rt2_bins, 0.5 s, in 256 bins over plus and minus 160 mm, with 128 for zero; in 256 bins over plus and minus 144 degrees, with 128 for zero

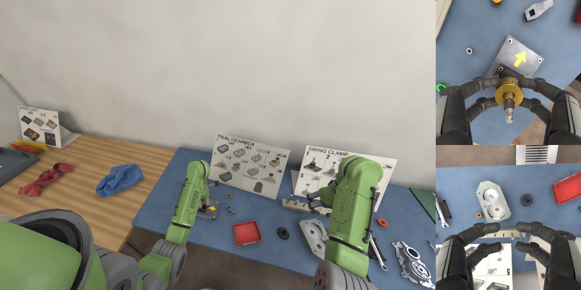R 486 -307 230, 0 0 -100, 0 100 0, 22, tips 18 -19 131, 18 19 130, -18 19 130, -18 -19 131. L 485 196 79, 0 0 -100, -87 -50 0, 26, tips 19 22 130, 18 -20 130, -18 -21 131, -18 22 132. Base. Camera 114 20 838, 72 18 -67, 24 -97 0

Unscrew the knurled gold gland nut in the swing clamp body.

0 128 128 128 128 128 128 211 128 128 128 128 128 128 128 128 128 128 128 128 128 128 127 128 128 122 188 128 131 128 128 125 128 128 126 128 128 131 128 128 128 128
